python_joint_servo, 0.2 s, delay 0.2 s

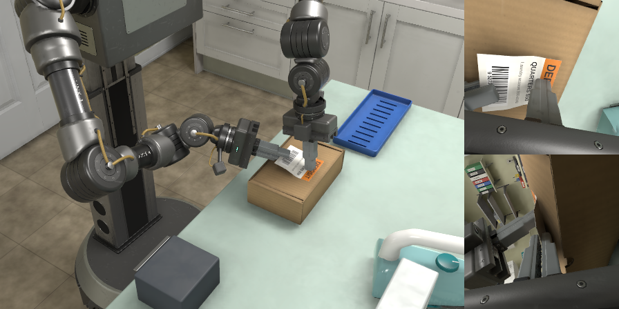R joints 46 26 -104 113 63 -44 -58, 542 -42 81, 89 41 -19, -21 -2 -98, 4. L joints 96 -5 -115 70 -58 5 81, 605 -31 79, 19 -12 -97, 98 7 18, 0. Torso joints 781. Base. Camera 1031 -893 863, -47 62 -62, 80 60 0
right.servo_j([0.801, 0.460, -1.821, 1.968, 1.094, -0.765, -1.011])
right.gripper.move(0.004)
left.servo_j([1.679, -0.088, -2.012, 1.221, -1.013, 0.094, 1.422])
left.gripper.move(0.000)
torso.move(0.781)
base.move(0.000, 0.000, 0.000)

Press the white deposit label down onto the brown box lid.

right.servo_j([0.792, 0.465, -1.821, 1.985, 1.111, -0.762, -1.034])
right.gripper.move(0.008)
left.servo_j([1.675, -0.090, -2.014, 1.217, -1.011, 0.094, 1.420])
